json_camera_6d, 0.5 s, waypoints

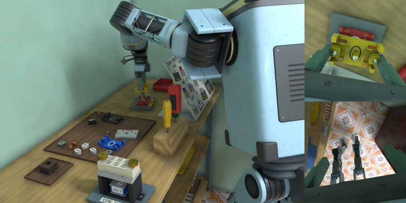R 508 -231 1168, 4 92 40, 98 -11 15, 110. L -51 -83 1371, 4 91 41, 14 -41 90, 89. Base. Camera 572, -4 -92 -39
{"right": {"position": [0.508, -0.231, 1.168], "rotation": [-0.184, -0.386, 0.904, 0.982, -0.111, 0.152], "gripper": 0.110}, "left": {"position": [-0.051, -0.083, 1.371], "rotation": [-0.989, -0.019, 0.144, 0.139, -0.407, 0.903], "gripper": 0.089}, "base": [0.000, 0.000, 0.000]}

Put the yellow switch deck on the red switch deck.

{"right": {"position": [0.508, -0.231, 1.168], "rotation": [-0.184, -0.382, 0.905, 0.982, -0.112, 0.153], "gripper": 0.110}, "left": {"position": [-0.049, -0.040, 1.390], "rotation": [-0.989, -0.024, 0.143, 0.140, -0.400, 0.906], "gripper": 0.085}, "base": [0.000, 0.000, 0.000]}
